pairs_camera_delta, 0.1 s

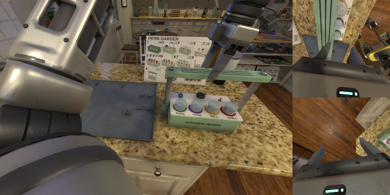R 466 126 2, 0 76 64, -69 -46 55, 110. L 192 -85 346, -17 74 65, -12 64 -76, 64. Base. Head 46 40. Camera 438, 0 -77 -64

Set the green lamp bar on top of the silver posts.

R: position x=+0 y=+1 z=+0 rotation rx=+0.0 ry=+0.0 rz=+0.0 | L: position x=-37 y=+19 z=-26 rotation rx=-0.4 ry=-0.3 rz=+0.0
